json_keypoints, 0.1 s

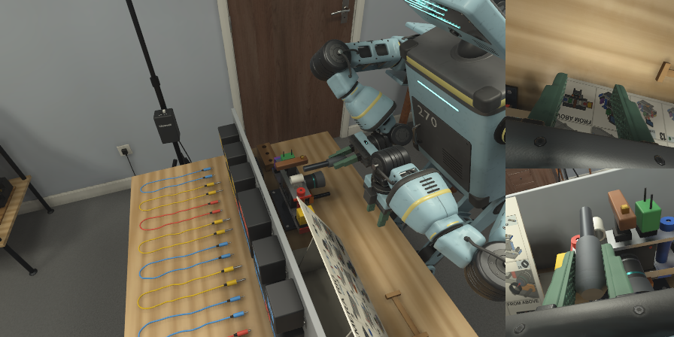R 410 -40 238, 97 0 -26, 1 -100 2, 27. L 361 144 170, 0 0 -100, -1 100 0, 49. Base. Camera 781 654 937, -11 -73 -68, -97 24 -9
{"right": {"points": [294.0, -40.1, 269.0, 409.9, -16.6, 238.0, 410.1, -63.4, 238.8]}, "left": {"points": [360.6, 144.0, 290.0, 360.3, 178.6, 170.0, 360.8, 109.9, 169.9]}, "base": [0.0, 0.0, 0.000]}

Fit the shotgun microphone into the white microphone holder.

{"right": {"points": [282.6, -44.0, 237.0, 398.7, -33.8, 206.5, 398.7, -54.3, 206.5]}, "left": {"points": [360.5, 144.0, 290.1, 360.3, 178.5, 170.2, 360.8, 109.8, 170.1]}, "base": [0.0, -0.1, 0.000]}
